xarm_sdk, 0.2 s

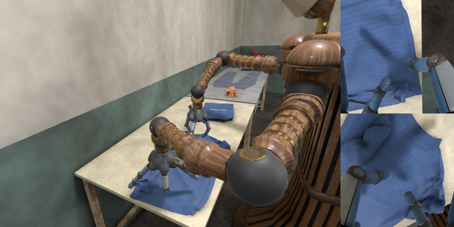R 559 -26 886, 1 0 -100, -100 1 -1, 56, tips 0 -38 179, 146 0 157, 0 37 179, -146 0 157. L 553 445 882, 0 0 -100, -55 84 0, 48, tips 0 34 179, 144 0 160, 0 -34 179, -146 0 157. Base. Camera 219 1002 1492, 42 -82 -39, -90 -43 -6
right.set_servo_cartesian([559.4, -26.4, 886.2, -179.7, 0.2, -90.6])
right.set_gripper_position(243)
right.move_thumb(0.0, -37.9, 179.1)
right.move_index(145.8, -0.1, 157.3)
right.move_middle(-0.3, 37.4, 179.1)
right.move_ring(-146.4, -0.1, 157.1)
left.set_servo_cartesian([553.0, 444.6, 882.1, -180.0, 0.3, -146.6])
left.set_gripper_position(208)
left.move_thumb(0.0, 33.8, 178.5)
left.move_index(143.6, 0.0, 159.7)
left.move_middle(-0.1, -33.6, 178.9)
left.move_ring(-146.2, 0.0, 157.2)
base.move(0.0, 0.0, 0.0)

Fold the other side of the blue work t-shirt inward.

right.set_servo_cartesian([519.4, -23.5, 881.6, -180.1, 0.2, -90.6])
right.move_thumb(0.0, -38.0, 179.1)
right.move_index(145.8, -0.1, 157.2)
right.move_middle(-0.3, 37.6, 179.0)
right.move_ring(-147.3, -0.1, 156.9)
left.set_servo_cartesian([518.0, 439.5, 876.1, -180.1, -0.3, -154.1])
left.set_gripper_position(210)
left.move_thumb(0.0, 33.9, 178.5)
left.move_index(147.5, 0.0, 155.8)
left.move_middle(-0.1, -34.0, 179.1)
left.move_ring(-146.4, 0.0, 157.0)
